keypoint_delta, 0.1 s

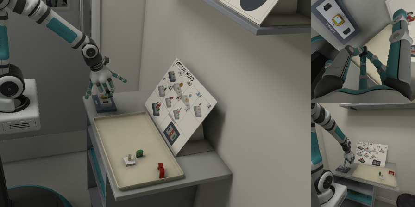R -145 824 1363, 32 93 16, 37 3 -93, 7, tips 0 -11 147, 96 -31 142, 7 10 146, -7 10 147, -100 -32 140. Base. Camera 1808, 5 53 84, 100 -10 0

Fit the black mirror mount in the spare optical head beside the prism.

R498503550475507492469509505t500513491i500500500m496489494r504488493l500500500 B500500500
